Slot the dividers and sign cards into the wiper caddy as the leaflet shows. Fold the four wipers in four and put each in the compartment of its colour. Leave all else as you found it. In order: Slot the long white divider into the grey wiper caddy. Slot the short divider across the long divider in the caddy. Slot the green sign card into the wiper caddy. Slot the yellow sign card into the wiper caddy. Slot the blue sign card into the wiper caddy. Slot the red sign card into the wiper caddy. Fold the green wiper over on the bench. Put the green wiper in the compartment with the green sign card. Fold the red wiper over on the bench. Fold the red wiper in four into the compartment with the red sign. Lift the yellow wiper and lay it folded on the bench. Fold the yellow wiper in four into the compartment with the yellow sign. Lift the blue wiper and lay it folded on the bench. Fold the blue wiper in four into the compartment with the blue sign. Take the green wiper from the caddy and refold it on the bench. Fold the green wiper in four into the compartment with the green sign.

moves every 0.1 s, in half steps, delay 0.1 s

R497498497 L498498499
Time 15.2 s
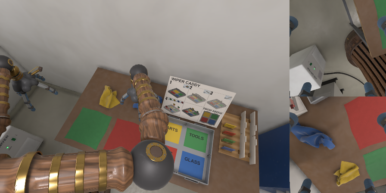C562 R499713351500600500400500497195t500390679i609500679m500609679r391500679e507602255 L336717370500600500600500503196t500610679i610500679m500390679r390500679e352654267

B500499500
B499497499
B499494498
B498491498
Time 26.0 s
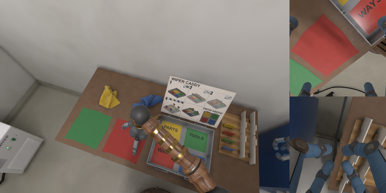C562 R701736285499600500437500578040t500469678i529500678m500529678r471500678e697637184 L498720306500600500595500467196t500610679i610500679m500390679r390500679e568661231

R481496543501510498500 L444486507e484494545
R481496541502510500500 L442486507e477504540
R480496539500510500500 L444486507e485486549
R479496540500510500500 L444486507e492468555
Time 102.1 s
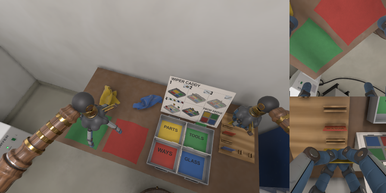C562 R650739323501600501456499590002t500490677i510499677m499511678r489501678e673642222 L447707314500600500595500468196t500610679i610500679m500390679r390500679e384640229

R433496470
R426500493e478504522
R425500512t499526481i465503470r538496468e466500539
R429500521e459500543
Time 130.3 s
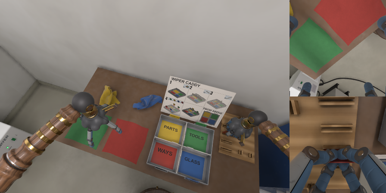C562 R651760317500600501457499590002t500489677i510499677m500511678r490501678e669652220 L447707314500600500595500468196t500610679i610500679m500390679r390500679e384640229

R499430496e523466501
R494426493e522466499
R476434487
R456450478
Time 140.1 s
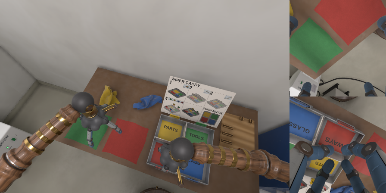C562 R537715271500600500422500562028t500476679i524500679m500524679r476500679e637648245 L446707314500600500595501468196t500610679i610500679m500390679r390500679e383639230

R498500499 B502519500
B503524500
B503529501
B504533501
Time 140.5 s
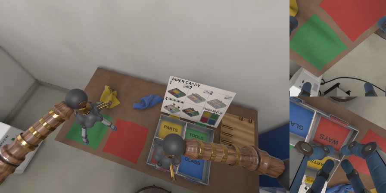C562 R527715276500600500422500562028t500476679i524500679m500524679r476500679e628648250 L436708319500600500595500468196t500610679i610500679m500390679r390500679e374639234

B504537500
B505541500
B505544501
B506547501
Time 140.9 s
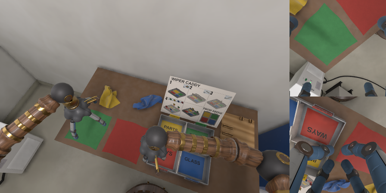C562 R511715283500600500421500562028t500476679i524500679m500524679r476500679e611648258 L420707327500600500595500469196t500610679i610500679m500390679r390500679e357639242

B506550501
B506552501
B506553501
B506554501
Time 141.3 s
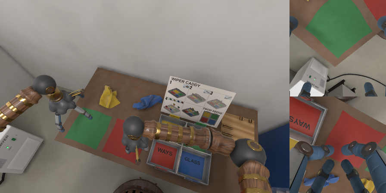C562 R489715294500600500421500562028t500476679i524500679m500524679r476500679e590648268 L398708337500600500595500469196t500610679i610500679m500390679r390500679e336639251

B506554501
B507554501
B507553501
B506552501
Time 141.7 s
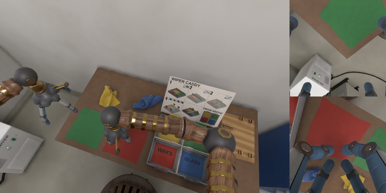C562 R467715304500600500421500561028t500476679i524500679m500524679r476500679e568648279 L375707347500600500595500469196t500610679i610500679m500390679r390500679e314639262

B506550501
B506548501
B505545501
B505542500
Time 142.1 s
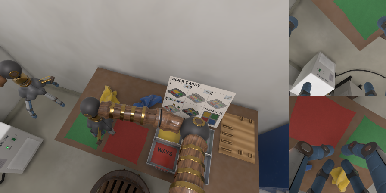C562 R447715314500600500421500561028t500476679i524500679m500524679r476500679e548648289 L355708356500600500595500469196t500610679i610500679m500390679r390500679e294639270

B505538500
B504534501
B503529501
L503498495500500500500 B503525500
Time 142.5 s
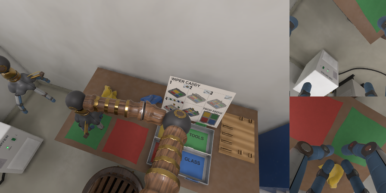C562 R433715320500600500421500561028t500476679i524500679m500524679r476500679e534648295 L341708363500600500595500470196t500610679i610500679m500390679r390500679e280639277

B502520500
B501514500
B501509501
hold
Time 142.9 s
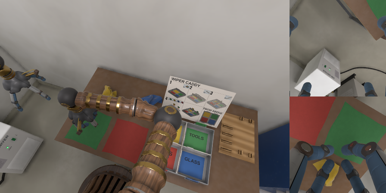C562 R426715323500600500421500561028t500476679i524500679m500524679r476500679e528648298 L335708365500600500595500470196t500610679i610500679m500390679r390500679e274640280

L501496498
hold
hold
hold
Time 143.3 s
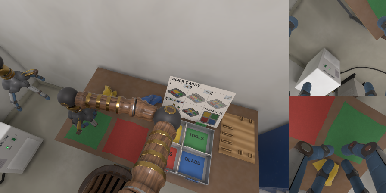C562 R427715323500600500421500561028t500476679i524500679m500524679r476500679e528648299 L335707365500600500595500470196t500610679i610500679m500390679r390500679e274639280

hold
Rt500497501i505500502m500503501r496500502
Rt500478507i525500508m500522507r476500507
Rt500452508i574500505m500552508r432500506
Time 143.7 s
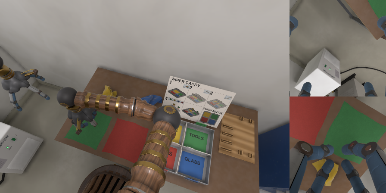C562 R426715323500600500421500561040t500470681i531500682m500530681r469500682e528648299 L334708365500600500595500470196t500610679i610500679m500390679r390500679e274639280

Rt500433502i600500487m500570502r396500484
Rt500440494i583500478m500564493r412500476
Rt500463492i547500479r449500478
Rt500483494i518500489r483500490
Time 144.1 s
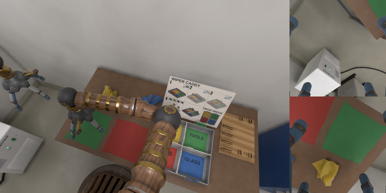C562 R426715323500600500421500561188t500396681i631500669m500604681r366500667e528648299 L334707365500600500595500470196t500610679i610500679m500390679r390500679e274639280

Ri513500490r488500490
Rt500497499i509500492
Rt500499500i510500492r493500494
Ri505500496
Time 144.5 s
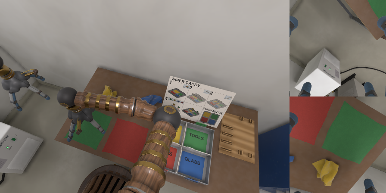C562 R426715323500600500421500561195t500389679i642500661m500609679r355500658e528648299 L334707365500600500595500470196t500610679i610500679m500390679r390500679e274639280

Rt500501500i504500497 Li502500499r498500499
Li510500496r490500496
Li517500492r483500492
Li523500487r477500487
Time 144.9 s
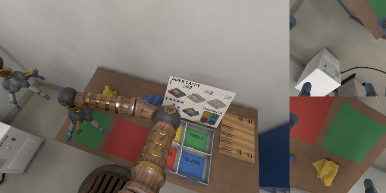C562 R426715323500600500421500561195t500390679i645500658m500610679r354500658e528648299 L334707365500600500595500470196t500610679i619500675m500390679r381500675e274639280

Li523500486r477500486
Li519500487r481500487
Li512500491r488500491
hold
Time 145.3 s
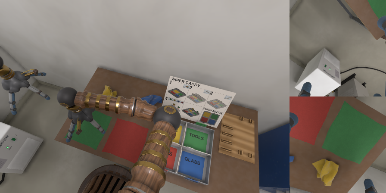C562 R426715323500600500421500561195t500390679i645500659m500610679r354500658e528648299 L334707365500600500595500470196t500610679i643500660m500390679r357500660e274639280

hold
Rt500506500m500495500 L503498497500502500500t500495500m500505500
R501500498500498500500t500511500m500489500 L503500495500504500500t500490500m500511500
R503504497500494500500t500512500m500488500 L503504495500508500500t500488500m500512500
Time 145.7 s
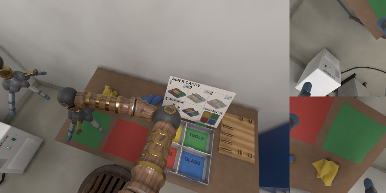C562 R426715323500600500421500561192t500394679i645500659m500606679r354500658e528648299 L335708365500600500595500469193t500606679i646500658m500394679r354500658e274639280

R503506497500492500500t500509500m500489500 L503506495500512500500t500491500m500511500
R501508498500490500500t500506500m500489500 L504508493500516500500t500493500m500511500
R501508498500488500500t500505500m500488500 L506512492500520500500t500495500m500511500
R501510498500486500500t500505500m500488500 L506514492500522500500t500495500m500511500
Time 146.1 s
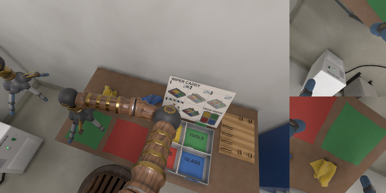C562 R426717323500600499416501554162t500407679i645500659m500589679r354500658e528648299 L335710364500600500590500457163t500593679i646500658m500411679r354500658e274640280

R503514497502484501500t500507500m500488500 L506514492500522500500t500494500m500511500
R503516497502482501500t500508500m500488500 L506514492502524500500t500492500m500511500
R503514497500482500500t500508500m500488500 L508512492502524500500t500492500m500511500e499494504
R501514498500482500500t500508500m500488500 L508512490500522500500t500492500m500512500e500492508
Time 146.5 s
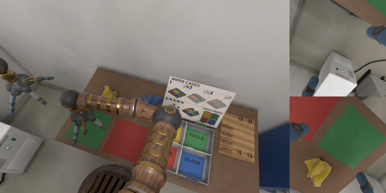C562 R427721323500600500409500542138t500417679i645500659m500574679r354500658e528648299 L337714363500600500581500441141t500584679i646500658m500424679r354500658e273639279

R501514498500482500500t500508500m500488500 L506514490500522500500t500492500m500512500
R503514497500482500500t500508500m500488500 L506514492500524500500t500492500m500512500
R503516497500482500500t500508500m500488500 L506514492500524500500t500492500m500512500
R503516497500482500500t500509500m500488500 L506514492500522500500t500492500m500512500
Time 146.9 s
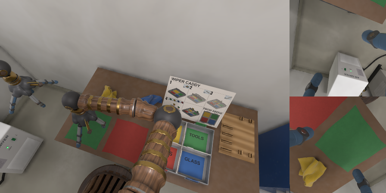C562 R427724324500600500404500528113t500427679i645500659m500560679r354500658e528647299 L338718362500600500568500427116t500574679i646500658m500438679r354500658e273638280

R501514498500482500500t500511500m500488500 L506514492500522500500t500490500m500512500
R501514498500484500500t500512500m500488500 L508514492500524500500t500488500m500513500
R503514497500484502500t500512500m500488500e499492504 L508514492500524500500t500488500m500513500
R503514497500482502500t500512500m500487500 L506512492500522500500t500487500m500513500
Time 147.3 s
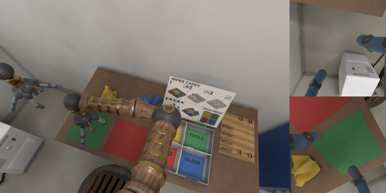C562 R427728324500600499401500515085t500441679i645500659m500545679r354500658e528647299 L339721361500600500554500416087t500560679i646500658m500454679r354500658e273638281

R503514497502482500500t500512500m500487500 L506512492500522500500t500487500m500513500e500492508
R503514497502482500500t500513500m500494500 L506514492500524500500t500487500m500506500e500492508
R501514498500482500500t500513500m500495500 L506514492500524500500t500487499m500506499e502498508
R501516498500482500500t500513500 L506514490500522500500t500487499e501498506
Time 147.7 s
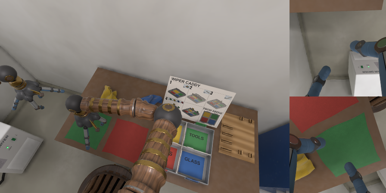C562 R428732324500600500400500501058t500458679i645500659m500535679r354500658e528646300 L340725360500600500537500407060t500543679i646500658m500464679r354500658e273637282

R503516497500482500500t500503499m500494498 L506514492500522500500t500497499m500505498e499496506
R503514497500482500500t500511495i498500501m500481492r505500504 L506512492502524500500t500491496i496500504m500519493r504500504
R501514498500482502500t500504500i501500499m501500500r500500499 L506514492500524500500t500497500i501500500m500501500r499500500
R501514498500482502500t500509497i500500499m500491496r502500502 L506514492500522500500t500498501m500496502
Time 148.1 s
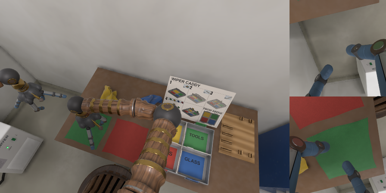C562 R428735324500600500401500486034t500469676i642500662m500523675r357500660e528645300 L342728359500600500520500402037t500533676i644500659m500476675r356500659e273636282

R503516497500482500500t500496503i504500496m500509504r497500498 L508514492500522500500t500500503
R501514498500482500500t500498502i505500496 L508514492500522500500t500498499i500500499m500504499r500500499
R501514498502482500500i503500497r499500499 L506514492500524500500t500488494i497500502m500519491r503500503
R503514497502482500500i505500496m500504501 L506512492500524500500t500499500i502500498m500498500r498500498
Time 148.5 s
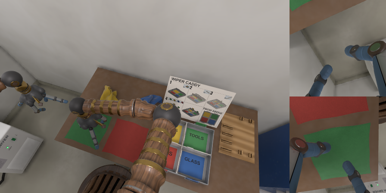C562 R428739324500600500404500472044t500467679i644500660m500531679r354500658e527645301 L343732358500600500501500400035t500530676i641500662m500476676r358500661e274636284

R503514497500482500500 L508512492500522500500m500492503
R504514499500482500500r498500498 L508512492500522500500i505500496r497500497
R504516499500482500500 L508512492500524500500i505500496e500492510
R503516497500482502500 L508512492500524500500e503492514
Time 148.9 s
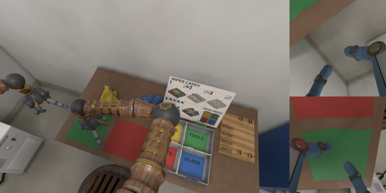C562 R429743324501600500409500458045t500467679i646500658m500532679r356500660e526645301 L345736356500600500483500401044t500532679i644500659m500468678r354500658e274634285

R501514498500482502500 L508512492500522500500i502500498e506496515
R503514497500482500500 L510512491500522500500i502500498
R503514497502482500500 L510512491500524500500
R501514498502482500500 L510510491500524500500
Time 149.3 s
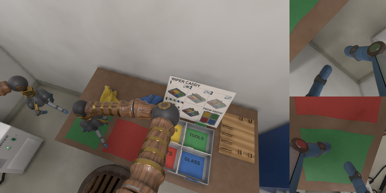C562 R429747324500600500416500446045t500467679i646500657m500532679r356500660e526645301 L346739355499600500465500406045t500532679i644500659m500468679r354500658e275633288

R501514498500482500500 L510510491500522498500
R501514498500482500500e491494506 L510510491500524498500
R502514500500482500500e493494506 L514512491500522500500
R504514499500482500500e493498504 L526522488502514500500
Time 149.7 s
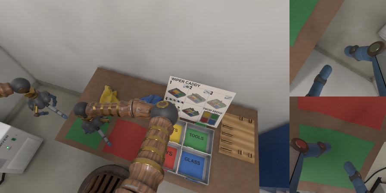C562 R429750324500600500425500434045t500467679i646500657m500532679r356500660e524644302 L349742354500600500449500414045t500532679i644500659m500468679r354500658e275633290

R503516497500484500500e495500503 L537532481502506500500
R503514497500484502500e495498503 L546532477
R503512497500482502500 L552530476
R503510497502482500500 L556530475
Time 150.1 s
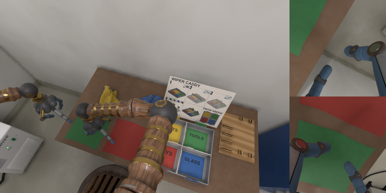C562 R429754324500600500434500425045t500467679i646500657m500532679r356500660e524643303 L358749350500600500447500415045t500532679i644500659m500468679r354500658e280640293

R501510498502482500500 L556528477
R500510498500482500500 L557524479500502500500
R501514498500484500500 L556526477e533532525
R501528498500490500500 L556526477e535532525
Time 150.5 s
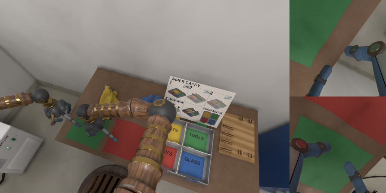C562 R430757324500600500445500416045t500467679i646500657m500532679r356500660e522643303 L371756345500600500446500416045t500532679i644500659m500468679r354500658e286648297

R503540497 L556526477
R503540497 L548530478
R501534498 L539536483
R499526496 L522536489
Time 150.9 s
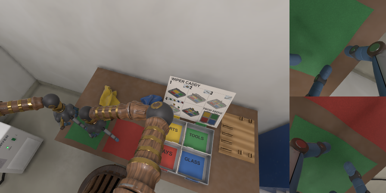C562 R430765324500600500447500415045t500467679i646500657m500532679r356500660e520648302 L382763341500600500446500416045t500532679i644500659m500468679r354500658e293656300

R501520498 L507532494
R501514498 L501522498
R501508498 L501514498
R501502498
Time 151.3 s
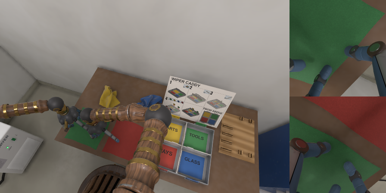C562 R430769324500600500446500416045t500467679i646500657m500532679r356500660e519650301 L382769341500600500446500416045t500532679i644500659m500468679r354500658e295659299

hold
L500498498
hold
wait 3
R500500498
